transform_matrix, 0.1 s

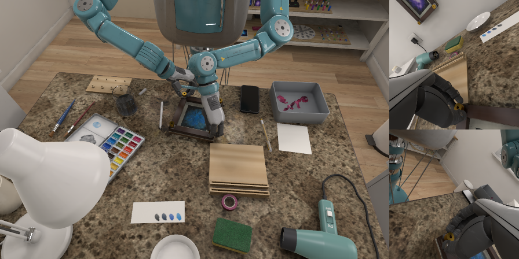R 435 -22 49, 0 0 -100, -40 92 0, 14, tips 15 32 124, 24 61 125, 7 60 125. L 605 95 50, -1 0 -100, -84 -55 0, 11, tips 16 -33 125, 24 -59 126, 6 -59 126. Base. Camera 1071 98 672, -60 -8 -80, -12 99 0
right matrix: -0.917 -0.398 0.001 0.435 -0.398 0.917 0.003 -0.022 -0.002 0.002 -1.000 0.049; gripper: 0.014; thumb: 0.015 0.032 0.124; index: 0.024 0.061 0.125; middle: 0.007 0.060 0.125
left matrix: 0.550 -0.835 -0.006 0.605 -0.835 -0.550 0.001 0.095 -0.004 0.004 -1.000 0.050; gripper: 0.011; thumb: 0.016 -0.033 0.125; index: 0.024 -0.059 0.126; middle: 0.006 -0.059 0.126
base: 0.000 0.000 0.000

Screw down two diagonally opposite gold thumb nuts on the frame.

right matrix: -0.984 -0.176 0.003 0.435 -0.176 0.984 -0.001 -0.022 -0.003 -0.001 -1.000 0.048; gripper: 0.009; thumb: 0.015 0.033 0.124; index: 0.024 0.058 0.125; middle: 0.007 0.058 0.125
left matrix: 0.343 -0.939 -0.005 0.604 -0.939 -0.343 0.002 0.096 -0.004 0.004 -1.000 0.049; gripper: 0.000; thumb: 0.016 -0.039 0.123; index: 0.023 -0.056 0.125; middle: 0.006 -0.055 0.124
